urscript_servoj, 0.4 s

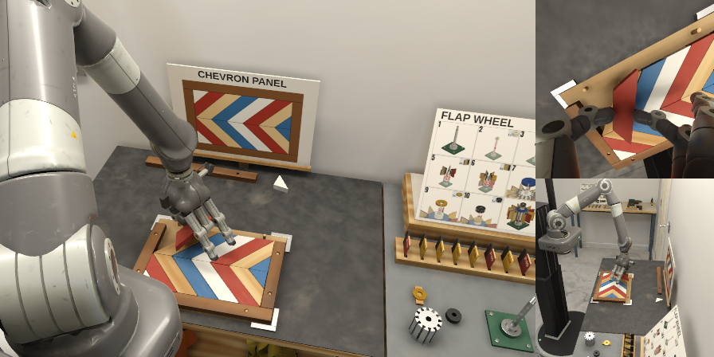R joints -40 55 -26 115 42 28 77, 491 116 925, -2 -7 -100, -29 -95 8, 27, tips 0 -28 158, 30 111 168, 0 22 160, -30 110 168. Torso joints 969. Base. Camera -117 -325 1794, 68 26 -69, 38 -92 3
servoj([-0.7062, 0.9517, -0.4544, 2.0144, 0.7318, 0.4806, 1.3508])
rq_move(210)
set_thumb([0.000, -0.028, 0.158])
set_index([0.030, 0.111, 0.168])
set_middle([0.000, 0.022, 0.160])
set_ring([-0.030, 0.110, 0.168])
set_torso([0.969])
set_base([0.000, 0.000, 0.0000])

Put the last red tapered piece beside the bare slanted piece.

servoj([-0.8442, 1.0377, -0.5155, 1.9374, 0.8019, 0.5823, 1.6300])
rq_move(235)
set_thumb([0.000, -0.026, 0.157])
set_middle([0.000, 0.019, 0.159])
